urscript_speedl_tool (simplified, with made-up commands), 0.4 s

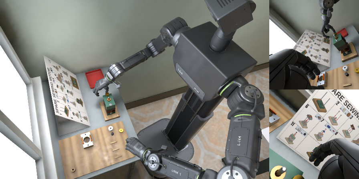R -118 1063 670, 0 100 0, -96 0 -30, 40, tips 7 10 104, 20 63 105, 6 62 105, -8 34 55, -18 33 50. L 63 964 318, -21 96 21, 69 29 -66, 19, tips 12 -24 104, 20 -55 105, 5 -55 105, -8 -34 56, -18 -33 50. Base. Camera 1220, 6 83 55, 100 -8 0

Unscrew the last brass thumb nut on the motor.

right: speedl(in_tool([0.036, -0.050, 0.001, 0.00, 0.00, 0.07]), a=5)
right: rq_move(162)
right: set_thumb([0.009, 0.009, 0.000])
right: set_index([0.000, 0.000, 0.000])
right: set_middle([0.000, 0.000, 0.000])
right: set_ring([0.000, 0.000, 0.000])
right: set_little([0.000, 0.000, 0.000])
left: speedl(in_tool([-0.002, 0.000, 0.001, 0.00, 0.00, 0.00]), a=5)
left: rq_move(194)
left: set_thumb([0.000, 0.000, 0.000])
left: set_index([0.000, 0.000, 0.000])
left: set_middle([0.000, 0.000, 0.000])
left: set_ring([0.000, 0.000, 0.000])
left: set_little([0.000, 0.000, 0.000])
set_base([0.000, 0.000, 0.000])
